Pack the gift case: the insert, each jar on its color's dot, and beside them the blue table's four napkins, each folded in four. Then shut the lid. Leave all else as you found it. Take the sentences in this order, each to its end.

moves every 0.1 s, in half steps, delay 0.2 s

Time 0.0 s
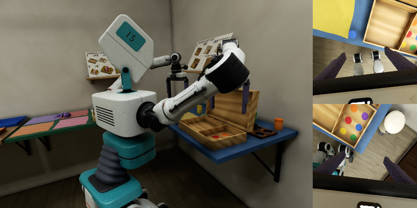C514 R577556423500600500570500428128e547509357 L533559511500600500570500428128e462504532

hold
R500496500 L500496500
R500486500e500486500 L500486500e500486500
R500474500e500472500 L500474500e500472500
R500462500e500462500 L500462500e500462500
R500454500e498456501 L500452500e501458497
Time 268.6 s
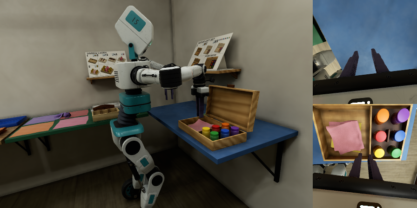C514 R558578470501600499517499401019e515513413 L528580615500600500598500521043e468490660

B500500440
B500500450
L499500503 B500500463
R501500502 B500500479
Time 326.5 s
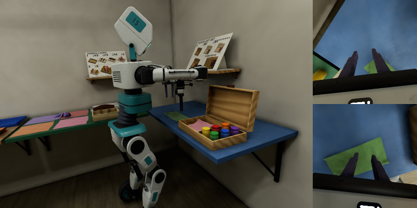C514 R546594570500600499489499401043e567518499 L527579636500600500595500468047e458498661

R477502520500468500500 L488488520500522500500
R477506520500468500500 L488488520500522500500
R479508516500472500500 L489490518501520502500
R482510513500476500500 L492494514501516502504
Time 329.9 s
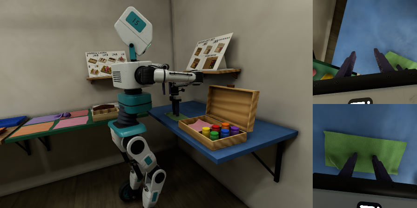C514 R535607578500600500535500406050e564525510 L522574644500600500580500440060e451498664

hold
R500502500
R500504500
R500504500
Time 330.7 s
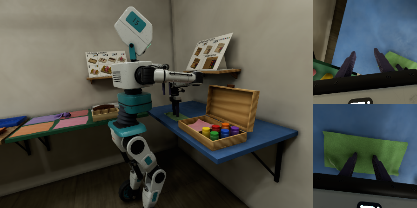C514 R535609578500600500535500406050e563526510 L522574644500600500580500440060e451498664

R500506500500500500490
R501508497
R501508497497502499509
hold
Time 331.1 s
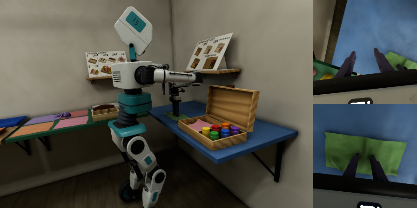C514 R535609578500600500535500406036e563526510 L522574644500600500580500440060e451498664

R501506497
R501506497500500500500
hold
hold
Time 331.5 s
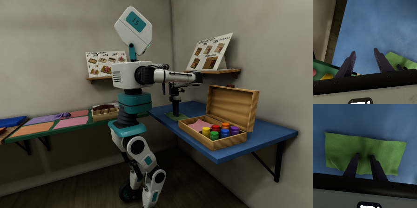C514 R535609578500600500534500406036e563526510 L522574644500600500580500440060e451498664

hold
R499508498498500501495
hold
hold
hold
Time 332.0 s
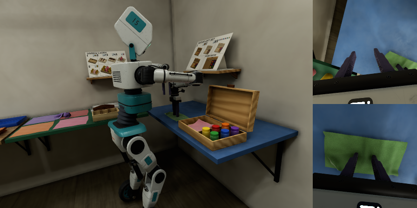C514 R535609578500600500534500406045e563526510 L522574644500600500580500440060e451498664

hold
hold
R501508497499500498496
hold
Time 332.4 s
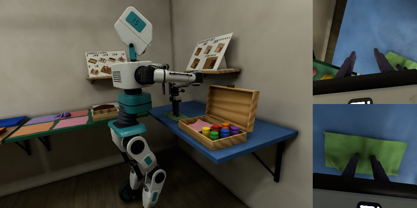C514 R535609578500600500534500406040e563526510 L522574644500600500580500440060e451498664

hold
R501508497498500501500
R501508497498500501496
hold
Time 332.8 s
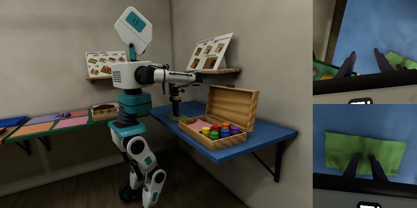C514 R535609578501600500534500406037e563526510 L522574644500600500580500440060e451498664

hold
hold
R501508497498500501495
hold
R501510497
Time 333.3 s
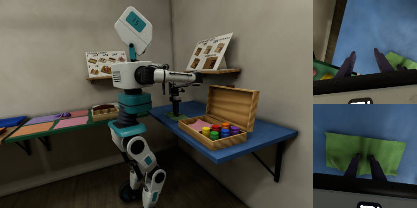C514 R535609578500600500534500406033e563526510 L522574644500600500580500440060e451498664

R501510497499500498500
R501510497499500498496
R501508497
hold
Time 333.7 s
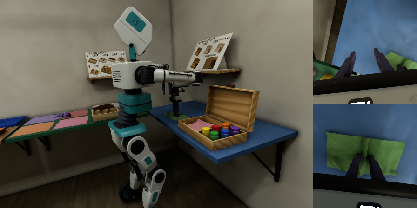C514 R535609578500600500535500406028e563526510 L522574644500600500580500440060e451498664

hold
R501510497498500501496
hold
hold
hold
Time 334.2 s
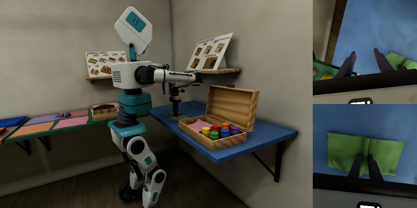C514 R535609578500600500535500406021e563526510 L522574644500600500580500440060e451498664

R501510497499500498495
hold
hold
hold
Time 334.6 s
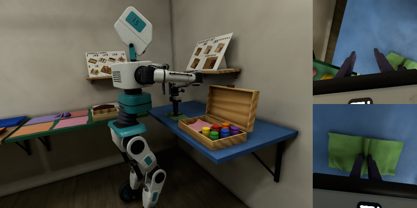C514 R535609578501600500535500406017e563526510 L522574644500600500580500440060e451498664

R500508496498502501496
hold
hold
hold
R501508497498500501493
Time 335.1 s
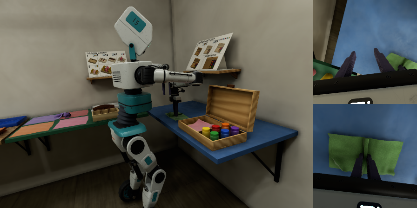C514 R535609578500600500534500406013e563526510 L522574644500600500580500440060e451498664

R501508497498500501493
R500508496499500498495
R500508496499500498495
R501506497498500501495
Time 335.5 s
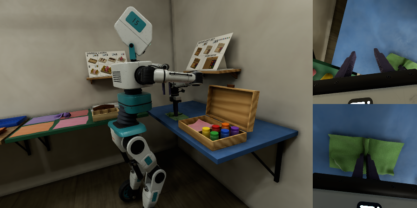C514 R535609578500600500534500406009e563526510 L522574644500600500580500440060e451498664

R501508497
hold
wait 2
R500506496
hold
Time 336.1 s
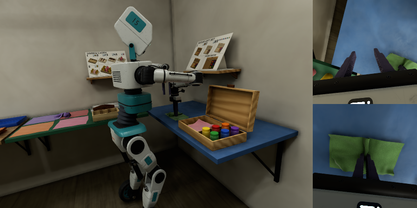C514 R535609578500600500534500406008e563526510 L522574644500600500580500440060e451498664

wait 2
R501500497
R500492496
R501482497
R501474497
R500464500
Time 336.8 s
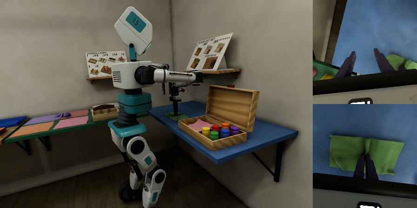C514 R535607578500600500534500406004e564526510 L522574644500600500580500440060e451498663

R500458500
R500454500
R500454500
R500456500
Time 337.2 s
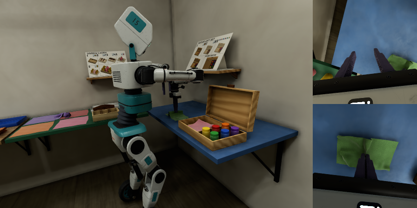C514 R535599578500600500534500406002e564522510 L522574644500600500580500440060e451498663

R500456500
R500456500
R500454500
R500456500
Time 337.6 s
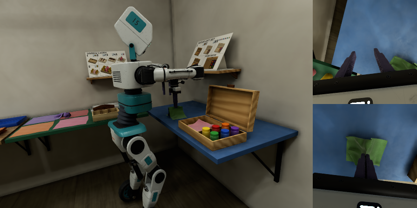C514 R535589578500600500534500406002e565517509 L522574644500600500580500440060e451498664

R500456500
R500456500
R500454500
R500456500
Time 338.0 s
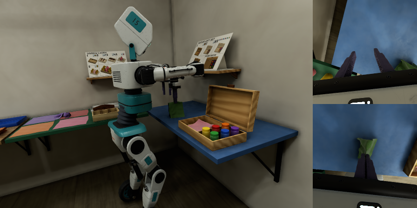C514 R535579578500600500534500406002e565512509 L522574644500600500580500440060e451498664

R500456500
R500462500
R500468500
R500476500
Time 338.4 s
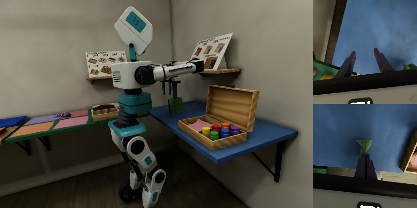C514 R535569578500600500534500406002e564507509 L522574644500600500580500440060e451498663

R500484500
R500492500
hold
hold
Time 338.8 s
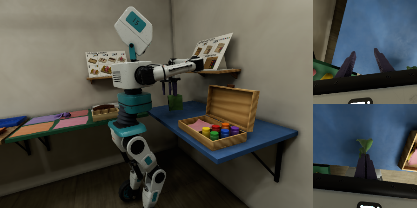C514 R535565578500600500534500406002e564504509 L522574644500600500580500440060e451498663

hold
hold
hold
hold
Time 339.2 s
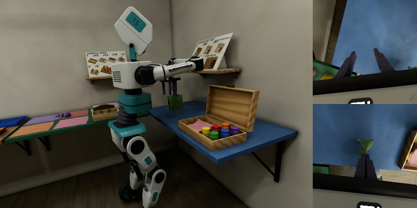C514 R535565578500600499534499406002e564504509 L522574644500600500580500440060e451498664

hold
hold
hold
hold
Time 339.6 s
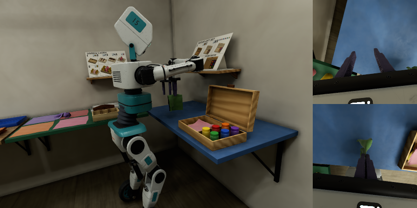C514 R535565578500600499534499406002e564504509 L522574644500600500580500440060e451498664

hold
hold
hold
hold
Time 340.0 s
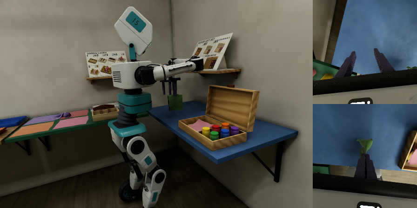C514 R535565578500600499534499406002e564504509 L522574644500600500580500440060e451498664

hold
hold
hold
hold
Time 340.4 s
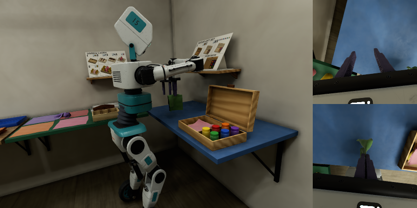C514 R535565578500600499534499406002e564504509 L522574644500600500580500440060e451498664

R504500491
R507500480
R510502469
R514502460
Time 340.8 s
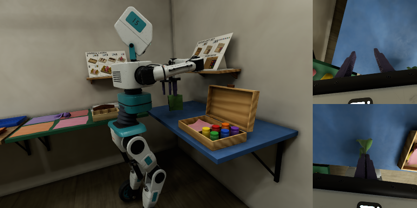C514 R536565576500600499534499406002e564504508 L522574644500600500580500440060e451498664

R520502450
R522502442
R523502439e505500435
R523502439e501496433
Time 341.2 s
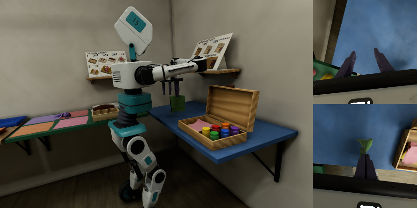C514 R539565567500600500534500406002e566505499 L522574644500600500580500440060e451498664

R522502437
R524502436
R525502438
R523502439
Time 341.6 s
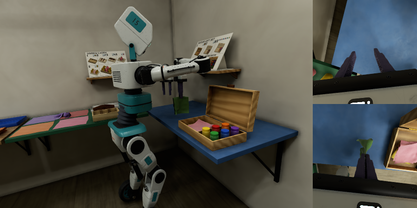C514 R544566553500600500534500406002e567506484 L522574644500600500580500440060e451498664

R523504439
R523504439
R522506437
R522510437
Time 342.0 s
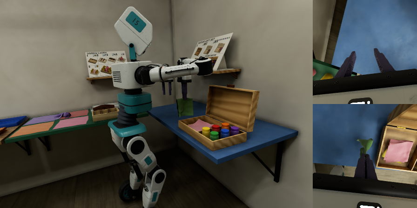C514 R550566540500600500534500406002e564508468 L522574644500600500580500440060e451498664

R523512439
R522512442
R519510448
R517508456
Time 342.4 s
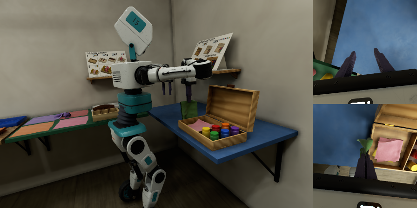C514 R555568526500600500534500406002e559510453 L522574644500600500580500440060e451498664

R511508466
R507506475
R506506483
R507510484
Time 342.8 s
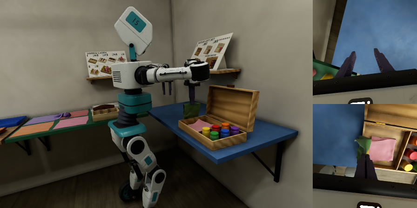C514 R558570517500600500534500406002e553512444 L522574644500600500580500440060e451498664

R510516481
R510520476
R509522472
R509520472
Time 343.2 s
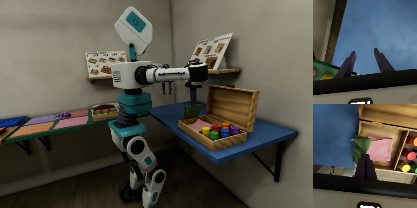C514 R560573513500600499534499406002e550513440 L522574644500600500580500440060e451498664

R509518472
R510518469
R512516468
R510516469
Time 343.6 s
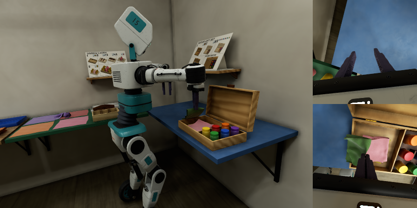C514 R562577507500600500534500406002e545514435 L522574644500600500580500440060e451498664

R511516471
R513516470
R511518471
R509518472
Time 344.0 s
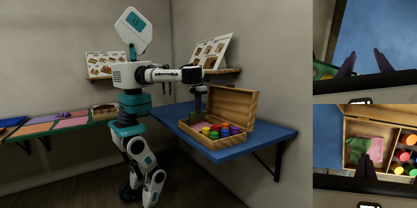C514 R564581500500600500534500406002e540515430 L522574644500600500580500440060e451498664

R509520472
R510522474
R510524474
R509524475
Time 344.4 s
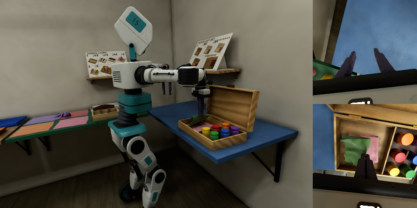C514 R566585494500600499534499406002e536515426 L522574644500600500580500440060e451498664

R508526477
R507528480
R508530482
R506530483
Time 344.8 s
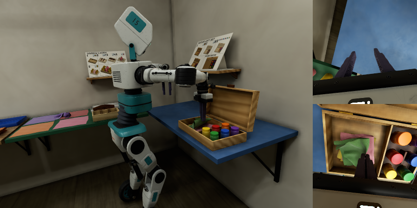C514 R568591489500600499534499406002e532514424 L522574644500600500580500440060e451498664

R503524489
R502518492
R503510496
hold
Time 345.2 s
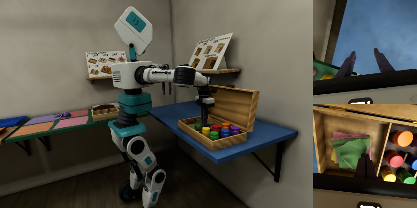C514 R569597485500600499534499406002e531514423 L522574644500600500580500440060e451498664

hold
hold
R500500500500500500517
hold
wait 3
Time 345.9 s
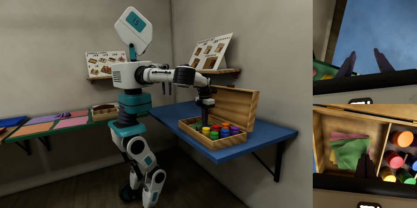C514 R570598485500600499534499406010e531515423 L522574644500600500580500440060e451498664

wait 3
R501502497
R502502495
R504500491
R505500488
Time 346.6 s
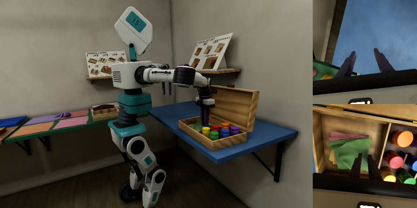C514 R570598485500600499534499406019e531514423 L522574644500600500580500440060e451498664

R507500487
R508500486
R507500484
R508498486
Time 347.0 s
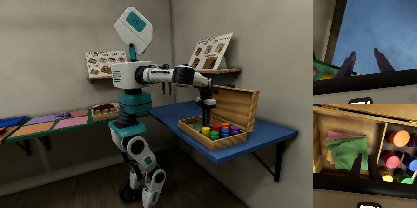C514 R571598482500600499534499406019e529514422 L522574644500600500580500440060e451498664

R508496489
R505488493
R501476497
R494456506
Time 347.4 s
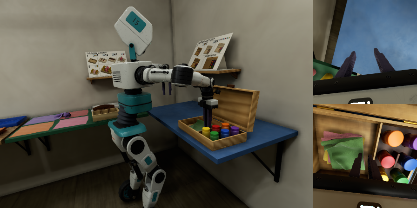C514 R573597479500600499534499406019e528514422 L522574644500600500580500440060e451498664

R488444516
R483440535
R479444553
R477454566
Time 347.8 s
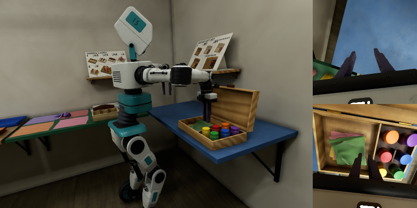C514 R571587482500600499534499406019e527513421 L522574644500600500580500440060e451498664

R476464568
R483480544
hold
hold
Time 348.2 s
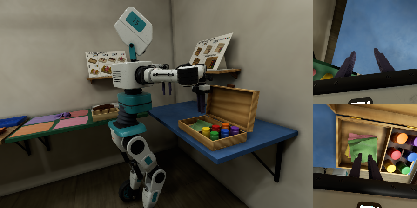C514 R566578495501600499534499406019e535514426 L522574644500600500580500440060e451498664

hold
R492502491501502502500
R485500477501506502500
R474500462504512503500
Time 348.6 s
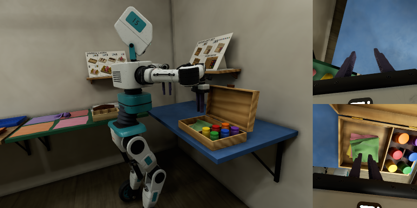C514 R566578495500600499534499406019e536514427 L522574644500600500580500440060e451498664

R468502451504516503500
R458502437504520503500
R450502427503522505500
R447502422506524506500e386492465
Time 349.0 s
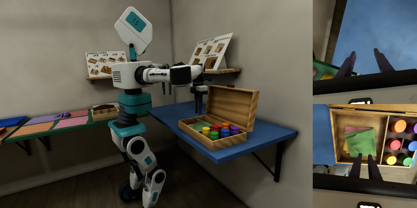C514 R560578486499600502525502403019e527513421 L522574644500600500580500440060e451498664

R447502422506524506500
R448500424505524504500
R448502424503524505500
R448506424504524507500e393494505
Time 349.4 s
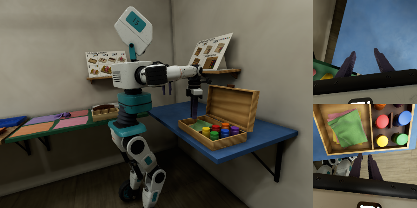C514 R548578469496600506507507400019e501510412 L522574644500600500580500440060e451498664

R453512425504524507500e402502509
R460524433505524504500 L500500500
R466538439507524505500
R473550444508526507500
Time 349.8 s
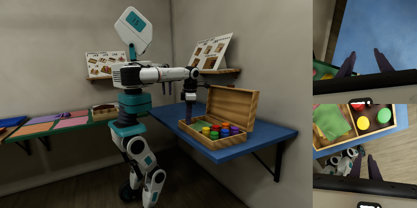C514 R538580453494599511488510401019e476510413 L523574644500600500580500440060e451498664

R480560449507526505500e466514510
R486572455509526504500e481524506
R491580464510526506500e497510499
R493584472509524504500e522488494
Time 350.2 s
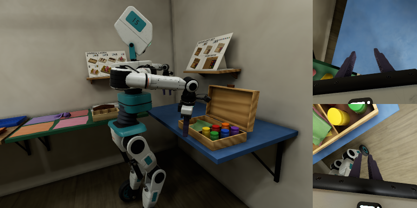C514 R532592441493598520469516407019e465511415 L522574644500600500580500440060e451498664

R495586480509520504500e540472489
R497588486506516503500e548486487
R498588492506512503500
R499578498505510502500
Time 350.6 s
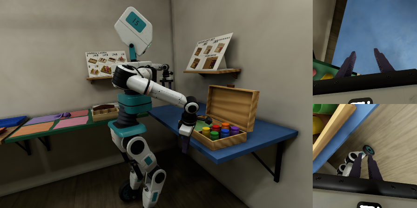C514 R531611436493595529453522415019e469510414 L522574644500600500580500440060e450499664

R501564502504508503500
R501548502503506501500
R502534499503506501500
R500516500
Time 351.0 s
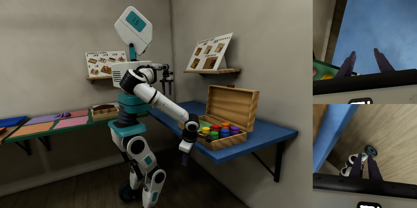C514 R530627435493594534446525419019e477515412 L522574644500600500580500440060e451498664

R500504500
hold
hold
R502494495496502497500
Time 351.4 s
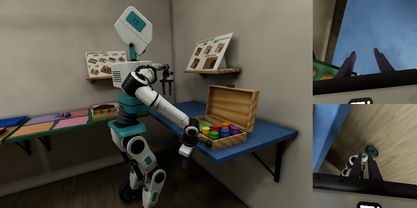C514 R530631435493594535444525421019e479518412 L522574644500600500580500440060e451498664

R501486486492506498500e485488502
R501480477488512495500e479478503
R504474470485514494500e473468506
R505466460480518493500e482448505
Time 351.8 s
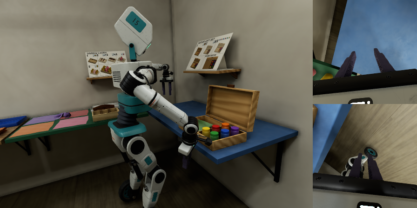C514 R531629433496595531442523422019e477517412 L522574644500600500580500440060e451498664

R504460454475522493500e501420506
R503456452475522493500e512410509
R505456451476522490500e520410514
R505458451476522490500e524414519
